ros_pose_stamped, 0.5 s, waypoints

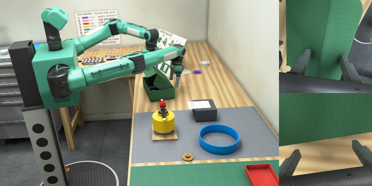R 732 66 74, -16 0 -99, 1 100 0, 110. L 594 101 178, -7 0 -100, -100 1 7, 62. Base. Camera 251 -1497 809, 14 89 -44, 98 -19 -7
right_pose: {position: {x: 0.7323, y: 0.0657, z: 0.0744}, orientation: {x: -0.004, y: -0.997, z: 0.001, w: 0.082}}
right_gripper: {position: 0.1100}
left_pose: {position: {x: 0.5942, y: 0.1008, z: 0.1784}, orientation: {x: 0.702, y: -0.711, z: -0.025, w: 0.025}}
left_gripper: {position: 0.0618}
base: {forward: 0.0000, left: 0.0000, turn_left: 0.000}

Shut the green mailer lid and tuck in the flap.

right_pose: {position: {x: 0.7161, y: 0.0638, z: 0.0732}, orientation: {x: -0.009, y: -0.997, z: 0.001, w: 0.082}}
left_pose: {position: {x: 0.6011, y: 0.0999, z: 0.1649}, orientation: {x: 0.702, y: -0.712, z: -0.011, w: 0.009}}
left_gripper: {position: 0.0617}
